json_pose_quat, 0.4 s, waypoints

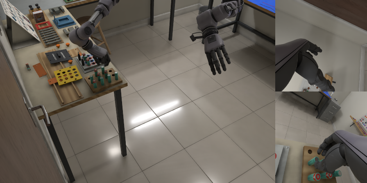R 325 -301 894, 0 0 -100, -34 94 0, 24, tips 15 27 124, 22 66 125, 5 67 125, -11 40 66, -27 38 59. L 480 332 1126, 34 53 -78, -92 2 -39, 96, tips 15 12 123, 26 -105 124, 5 -106 125, -16 -106 122, -40 -102 103. Base. Camera 1366 306 1778, -68 -25 -69, -33 94 -2
{"right": {"position": [0.325, -0.301, 0.894], "rotation": [0.001, 0.175, -0.985, 0.000], "gripper": 0.024, "thumb": [0.015, 0.027, 0.124], "index": [0.022, 0.066, 0.125], "middle": [0.005, 0.067, 0.125], "ring": [-0.011, 0.040, 0.066], "little": [-0.027, 0.038, 0.059]}, "left": {"position": [0.480, 0.332, 1.126], "rotation": [0.328, -0.697, 0.635, 0.056], "gripper": 0.096, "thumb": [0.015, 0.012, 0.123], "index": [0.026, -0.105, 0.124], "middle": [0.005, -0.106, 0.125], "ring": [-0.016, -0.106, 0.122], "little": [-0.040, -0.102, 0.103]}, "base": [0.000, 0.000, 0.000]}

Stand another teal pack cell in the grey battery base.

{"right": {"position": [0.325, -0.301, 0.864], "gripper": 0.027, "thumb": [0.015, 0.026, 0.124], "index": [0.022, 0.068, 0.125], "middle": [0.005, 0.068, 0.125]}}
